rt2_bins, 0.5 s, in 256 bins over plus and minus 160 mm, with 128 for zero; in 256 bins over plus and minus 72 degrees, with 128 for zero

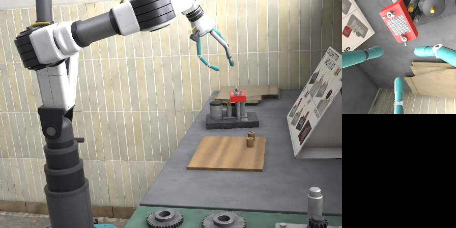R 617 128 232, 46 27 -85, -54 84 -3, 57, tips 0 -35 200, 30 17 200, -30 18 200. Base. Camera 555 -1408 468, -10 96 -26, 99 8 -7

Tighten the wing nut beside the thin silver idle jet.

0 119 122 142 123 110 143 171 128 128 128 128 128 128 128 128 128 128 128 128
